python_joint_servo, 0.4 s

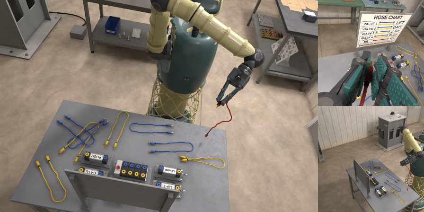R joints 155 4 63 101 -78 -93 -67, 644 81 552, 65 -51 -56, -61 -79 0, 13. Torso joints 640. Base. Camera 1301 -244 1299, -61 5 -79, -6 99 11
arm.servo_j([2.707, 0.078, 1.097, 1.763, -1.362, -1.621, -1.164])
arm.gripper.move(0.013)
torso.move(0.640)
base.move(0.000, 0.000, 0.000)

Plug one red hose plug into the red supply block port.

arm.gripper.move(0.007)
